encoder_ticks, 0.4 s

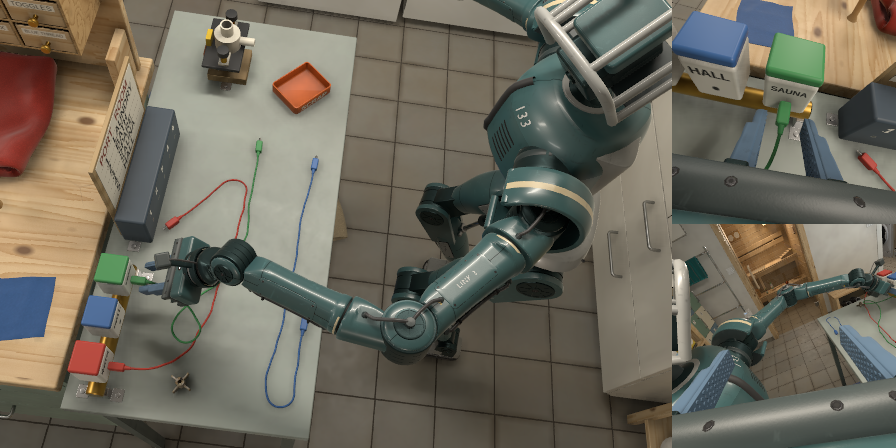R joints 66 31 -9 119 -58 79 5, 304 -81 1304, -14 98 -17, 98 11 -17, 110. L joints 89 62 -94 71 -114 41 33, 665 504 989, 75 17 -64, 21 -98 -1, 36. Torso joints 374. Base. Camera 319 807 2098, 5 -43 -90, -95 -31 9
2797,2396,1947,3399,1390,2946,2103,110,3061,2759,983,2858,748,2509,2426,36,374,0,0,2048

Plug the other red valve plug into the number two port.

2801,2396,1947,3397,1390,2947,2104,110,3089,2746,957,3044,536,2666,2757,36,372,0,0,2048
